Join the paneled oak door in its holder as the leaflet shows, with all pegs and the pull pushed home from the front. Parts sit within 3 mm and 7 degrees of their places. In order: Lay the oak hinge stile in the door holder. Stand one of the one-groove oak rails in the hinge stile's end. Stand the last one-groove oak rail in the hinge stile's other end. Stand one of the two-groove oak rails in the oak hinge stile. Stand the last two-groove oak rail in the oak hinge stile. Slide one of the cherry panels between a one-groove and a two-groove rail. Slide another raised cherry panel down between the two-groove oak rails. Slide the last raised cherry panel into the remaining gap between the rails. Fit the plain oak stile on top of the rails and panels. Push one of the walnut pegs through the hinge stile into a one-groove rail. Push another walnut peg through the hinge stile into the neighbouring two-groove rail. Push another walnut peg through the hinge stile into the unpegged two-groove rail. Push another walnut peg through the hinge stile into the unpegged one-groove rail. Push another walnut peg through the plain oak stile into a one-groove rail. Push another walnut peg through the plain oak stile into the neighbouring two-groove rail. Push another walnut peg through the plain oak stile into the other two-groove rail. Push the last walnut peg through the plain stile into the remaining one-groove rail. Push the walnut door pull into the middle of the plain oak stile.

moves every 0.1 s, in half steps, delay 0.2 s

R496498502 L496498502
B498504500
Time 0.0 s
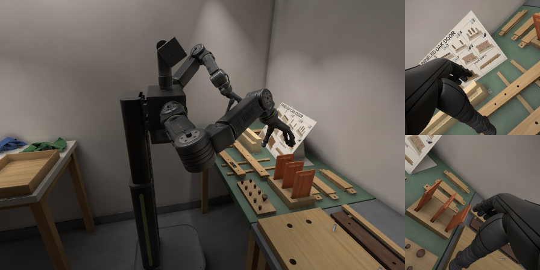C523 R572586433500600500598500520081t513490603i518589604m503590605r489590602l476588586e497564378 L546583525500600500402500479081t513510603i518411604m503410605r489410602l476412586e497514587

B494513501
B487525503
L492498511 B481537505
B476547506
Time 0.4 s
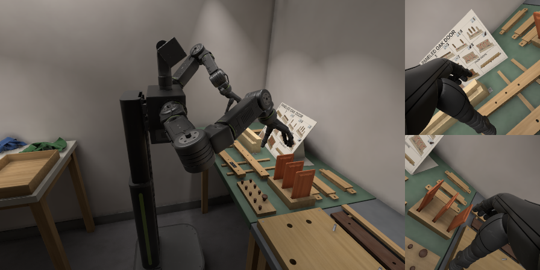C523 R569587437499600501598500521081t513490603i518589604m503590605r489590602l476588586e493564383 L543583528499600501402499479081t513510603i518411604m503410605r489410602l476412586e493514593

B474554506
B472557506
R502502497 B472556506
B474551506
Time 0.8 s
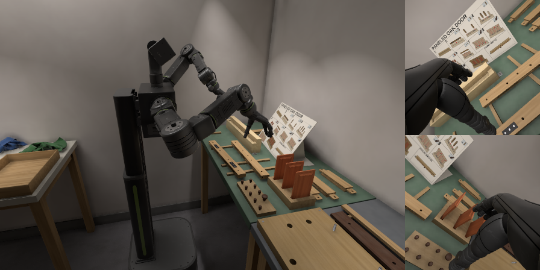C523 R554586460500600500597500523081t513490603i518589604m503590605r489590602l476588586e481564403 L526583551500600500403500477081t513510603i518411604m503410605r489410602l476412586e477514612

B478544505
B483534504
B489523502
hold
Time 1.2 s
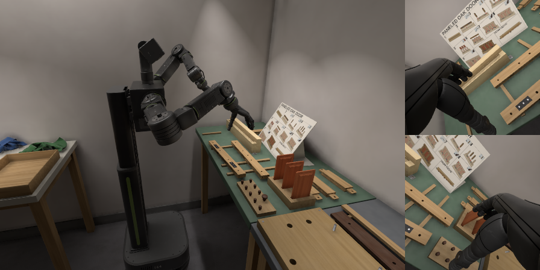C523 R541586478500600500597500524081t513490603i518589604m503590605r489590602l476588586e469564420 L512583569500600500403500476081t513510603i518411604m503410605r489410602l476412586e462514629

hold
hold
hold
hold
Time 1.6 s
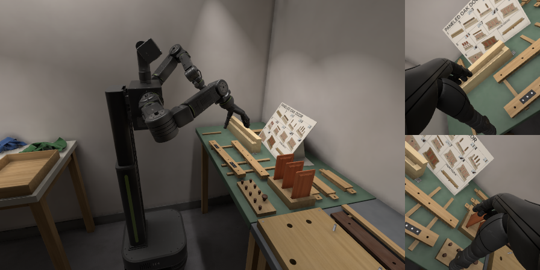C523 R541587480500600500597500524081t513490603i518589604m503590605r489590602l476588586e467564422 L512583570499600500403500476081t513510603i518411604m503410605r489410602l476412586e460514631

hold
hold
hold
hold
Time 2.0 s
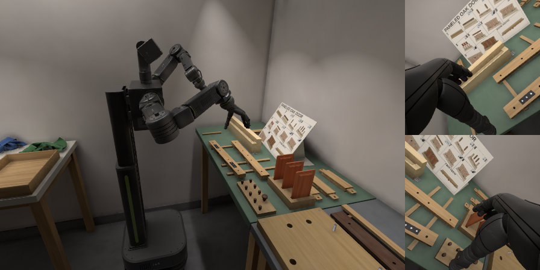C523 R540586480500600500597500524081t513490603i518589604m503590605r489590602l476588586e467564422 L511583571500600500403500476081t513510603i518411604m503410605r489410602l476412586e460514631

hold
hold
hold
R503508520500496497500t500502501i500498501m500497500r500497500l500498501
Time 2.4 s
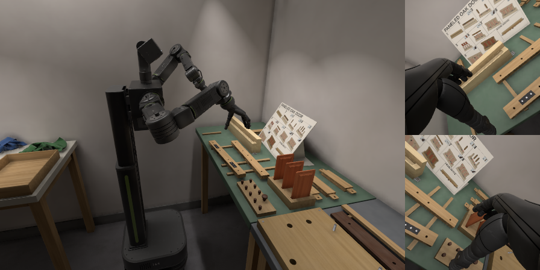C523 R540587479500600500597500524081t513490603i518589604m503590605r489590602l476588586e467564422 L511583570500600500403500476081t513510603i518411604m503410605r489410602l476412586e460514631

R514522538501490496500t500508501i500492501m500492500r500492500l500494503
R531544565503484492500t500511501i500488501m500488500r500488500l500492504
R542560588503478490500t500507500i500495500m500494500r500495500
R548570606504474488500t500505500i500496500m500495500r500495500l500496502
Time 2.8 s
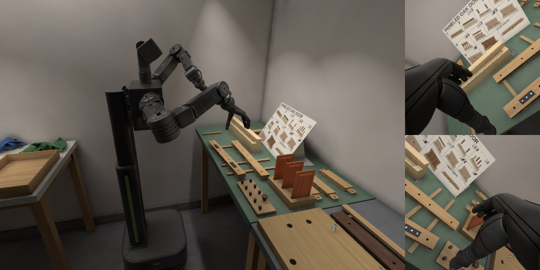C523 R543590484502600500596498528073t513497605i518581606m503582605r490582602l476583588e470564423 L511583570500600500403500476081t513510603i518411604m503410605r489410602l476412586e460514631

R546574612504472488500t500504500i500498500
R532578611503476490500t500513501i500492501m500496500
R513582607503484492500t500503500i500499500m500499500
R483588600501494498500t500498500m500499500
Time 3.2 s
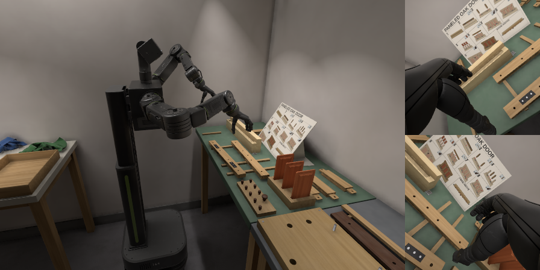C523 R551601502507600502591493542060t513504605i518576606m503577605r490578602l476579590e482563429 L511583570500600500403500476081t513510603i518411604m503410605r489410602l476412586e460514631

R457592595500504503500e563516549
R439596592498510506500e563518552
R433594590498514506500
R432594591497514508500
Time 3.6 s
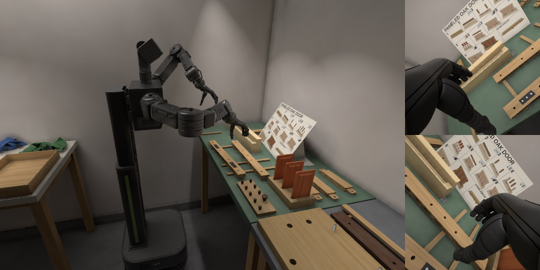C523 R546617517506600502590494542062t513502605i518577606m503577605r490578602l476579590e493566437 L511583570500600500403500476081t513510603i518411604m503410605r489410602l476412586e460513631

R434594588497514508500
R442592574498512506500
R455586557499508504500
R472568534
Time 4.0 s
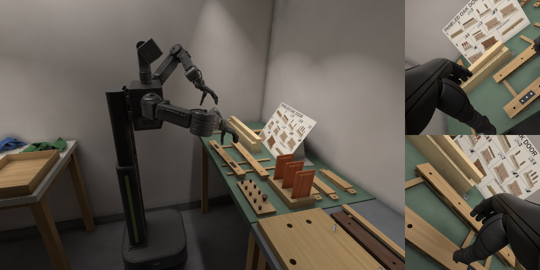C523 R536632531502600500594498535062t513502605i518577606m503577605r490578602l476579590e504572449 L511583570500600500403500476081t513510603i518411604m503410605r489410602l476412586e460514631

R484550515500502503500
R492530504
hold
hold
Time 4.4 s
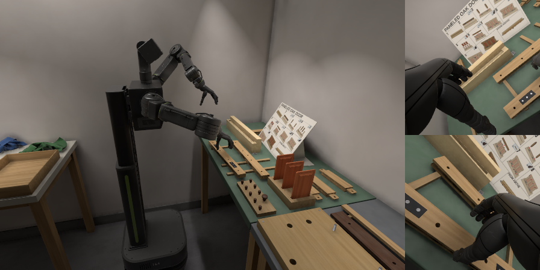C523 R533642535500600500594500533062t513502605i518577606m503577605r490578602l476579590e506578454 L511583570500600500403500476081t513510603i518411604m503410605r489410602l476412586e460514631

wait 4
R496496502
hold
hold
hold
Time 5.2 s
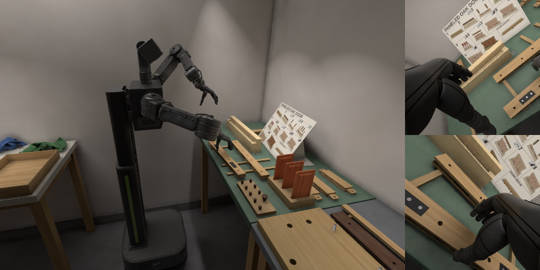C523 R532643535500600500594500533062t513502605i518577606m503577605r490578602l476579590e506578454 L511583570500600500403500476081t513510603i518411604m503410605r489410602l476412586e460514631

R499502502
R499510502
R499520502
R499530502
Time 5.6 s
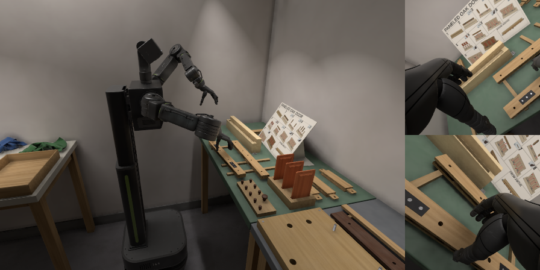C523 R532643536500600500594500533062t513502605i518577606m503577605r490578602l476579590e507578454 L511583570500600500403500476081t513510603i518411604m503410605r489410602l476412586e460514631

R500538500
R498540499
R498534499501500498500
R497524500
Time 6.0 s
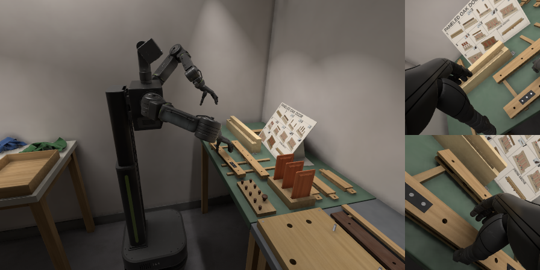C523 R533649536500600500594500533062t513502605i518577606m503577605r490578602l476579590e507581455 L511583570500600500403500476081t513510603i518411604m503410605r489410602l476412586e460514631

R497512500
hold
hold
Rt500502500i500498500m500497500r500497500l501498501
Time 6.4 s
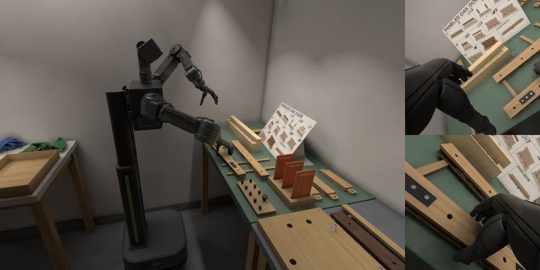C523 R533652536501600501594499533062t513502605i518577606m503577605r490578602l476579590e506583456 L511583570500600500403500476081t513510603i518411604m503410605r489410602l476412586e460514631

Rt500504500i500496500m500495500r500495500l501496501
Ri500496500m500495500
Rt500504500i500496500m500495500r500495500l500496501
Rt500504500i500496500m500495500r500495500l500494500
Rt500504500i500496500m500495500r500495500
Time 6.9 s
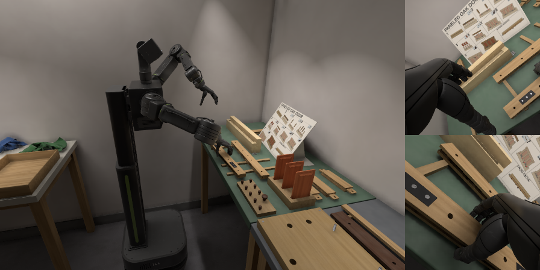C523 R533652536501600501594499533055t513505605i518573606m503572605r490573602l477575591e506583456 L511583570500600500403500476081t513510603i518411604m503410605r489410602l476412586e460514631

Rt500504500i500496500m500495500r500495500l500496500
Rt500504500i500495500m500495500r500495500l500495500
Rt500504500i500495500m500499500r500495500l500495500
Rt500504500i500495500m500501500r500495500
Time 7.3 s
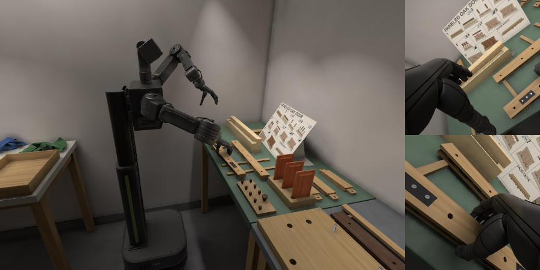C523 R533652536501600501594499533045t513510605i518568606m503567605r490567602l477569592e506583456 L511583570500600500403500476081t513510603i518411604m503410605r489410602l476412586e460514631

Rt500499500i500495500r500500499l500495500
Rt500507499i500496499m500497499r500499500l500497500
Rt501522496i500490498m500493498r500497499
Rt503535490i500484496m500489497r500496500
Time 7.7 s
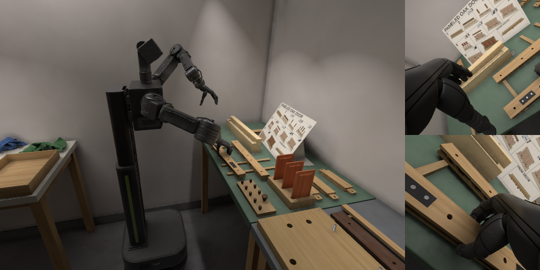C523 R533652536501600501594499533043t513510605i518565606m503567606r490565602l477563592e506583456 L511583570500600500403500476081t513510603i518411604m503410605r489410602l476412586e460514631

Rt503536489i499482496r500495499
Rt503535488i499480495m500488497l500497500
Rr500494499l500496500
Ri500479495
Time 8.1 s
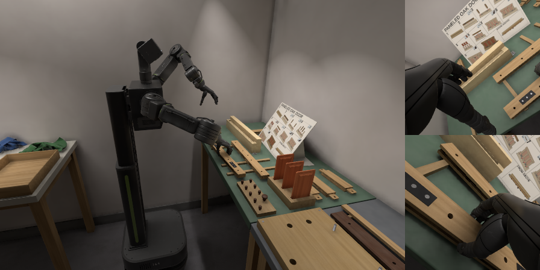C523 R533652536501600501594499533038t513514604i517564605m503565605r489565602l477562592e506583456 L511583570500600500403500476081t513510603i518411604m503410605r489410602l476412586e460514631

Rl500498500
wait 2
R497488500 L506500505494494501500t500495501i500505501m500506500r500506500l500504502
R497476500 L516500509490488500500t500489501i500511501m500511500r500511500l500508504
R499456502 L531500515482478501500t500489501i500512501m500512500r500512500l500508504
R500444503502504501500 L542500521476470502500t500488500i500512500m500512500r500512500l500506503
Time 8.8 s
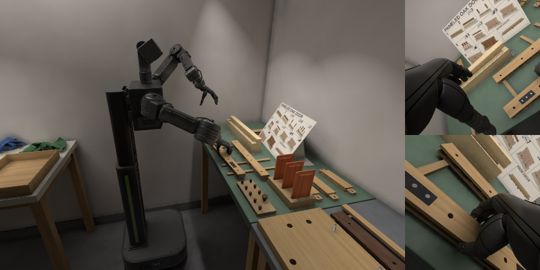C523 R533651536501600500594499533038t513514604i518564605m503565605r489565602l477560592e506583455 L512583570499600499403499474081t513508604i518414605m503413605r490413602l476414587e461514632

R508436509505512504500r501494499l500498500 L549502524470464503500t500489500i500511500m500512500r500512500l501507503
R515440516511520506500e510472507 L553504527468460503500t500489500i500510500m500511500r500511500l501509502
R523446522516528509500 L555502526468460503500t500491500i500504500m500503500r500506500l500509501
R528452526520534510500 L554502528468460503500t500499500m500501500r500501500l500501500
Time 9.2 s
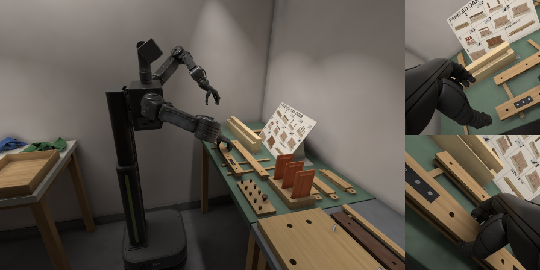C523 R533643536500600502596500529038t514514604i518564605m503565605r489565602l477558592e507579455 L519584573499599485409493459052t513493605i518430606m503429605r490429602l477423591e462518635

R531454528522538511500t501534489m501488497l500501500 L554502525468460503500t500499500i500502500m500501500r500501500l500503500e512524514
R533456529523540512500e517482525 L554502525468460503500t501487498i500509499m500506499
R533456529523540512500e519472529 L551504525469460502500t500499500i500502500m500502500l500502500
R534458528523540510500e519464529 L551504525469462502500t500492499i500504500m500503500r500501500l500501500
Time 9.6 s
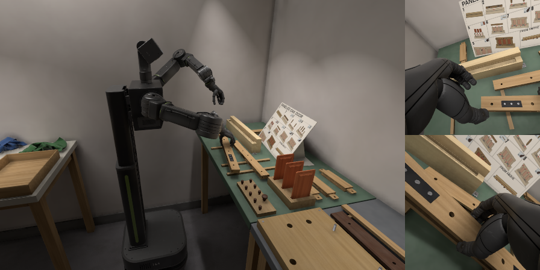C523 R538636541495599514599504511038t514514604i518564605m503565605r490565602l477558592e509576458 L528584577502594467421481442043t513489605i518433606m503432605r490433602l477430592e464523638

R533458529523540510500e517464530 L549504524470462503500t499505500i500497500m500499500
R533456529524542511500e516472532 L549502524470462503500i500498500
R532456531523542512500e516470532 L549502524470462503500m500499500
R533456529523542512500e516472529 L550504523469460502500
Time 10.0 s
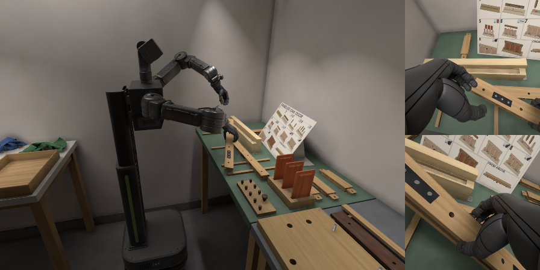C523 R545628547493595530598511486038t514514604i518564605m504565605r490565602l477558592e512571463 L539585581510586451438467429036t513484604i518436605m503435605r490434602l477432592e467526639

R530456530523540512500e515474531 L552504524468460503500
R531456528524540511500e512470531 L552504524468460503500e514516501
R533456529524540511500e511468533 L550504523468460503500e519530502
R533456529524542511500t500534488l500499500e511472533 L550506520469462502500e518532499
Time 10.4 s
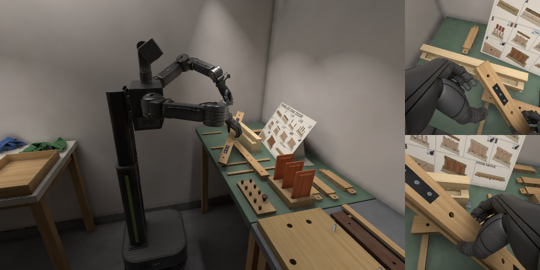C523 R550622552495590543593521468038t514514604i518564605m504565605r490565602l477558592e514566467 L547585584519578440453454425039t512486604i518435605m503434605r490434602l477432592e469530640

R530458530523542512500e509472532 L546512509474466501500
R529458529523540512500e508470533 L541518498480474500500
R531458528523540512500e508474536 L528522486487484500500
R531458528523540512500e508482536 L517520480
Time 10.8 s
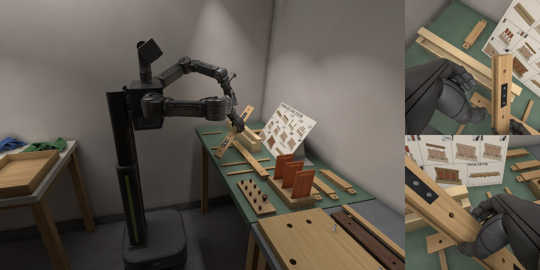C523 R556615557500583555581532451038t512514604i518564605m504565605r490565602l477558592e515561472 L556587586531568433469441425039t512486604i518435605m503434605r490434602l477432592e472535639

R530458530523540512500e507480535 L508514483
R529458529524540511500t504534489m500487496l500501500e505474536
R527458530524540511500
R529458531524542511500
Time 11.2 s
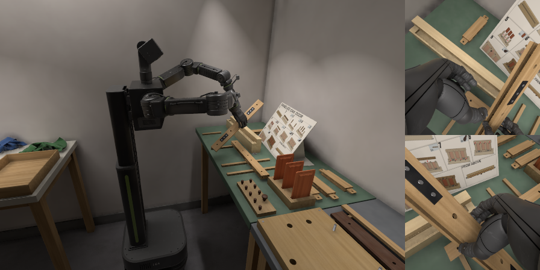C523 R561609562508576565566545439038t510514604i518564605m504565605r490565602l477558592e516557478 L559590584534565432473438427039t512486604i518435605m503434605r490434602l477432592e475536637

R529458531523542512500t506534489
R529460529522540511500
R522466524518532509500e504492535
R516472519515524506500e501488528
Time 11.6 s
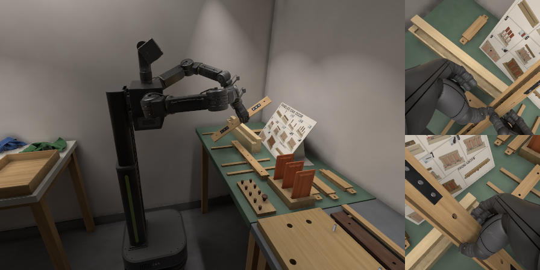C523 R567602568519567572547558433038t511514604i518564605m504565605r490565602l477558592e517555484 L559590583534565432473438426039t512486604i518435605m503434605r490434602l477432592e475536637

R507480510509516504500e500490517
R502488504e498492509
hold
hold
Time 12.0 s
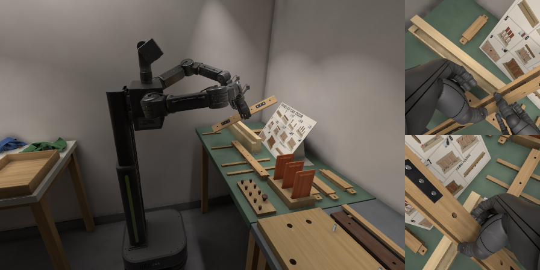C523 R570598571527562573535565432038t512514604i518564605m504564605r490565602l477558592e517553487 L560590583534565432473438427039t512486604i518435605m503434605r490434602l477432592e475536637

hold
hold
hold
L496498499
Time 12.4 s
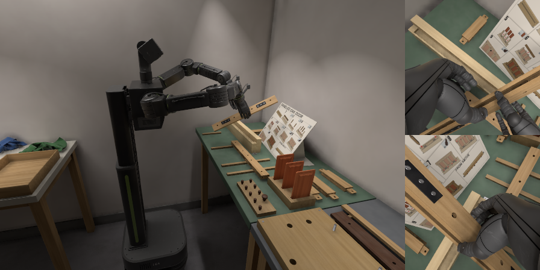C523 R570598571527562573534565432038t512514604i518564605m504564605r490565602l477558592e517553487 L560590583534565432473438427039t512486604i518435605m503434605r490434602l477432592e475536637

R497498498
L494496501
hold
Rt505534488i498479494l500499500 L496498499
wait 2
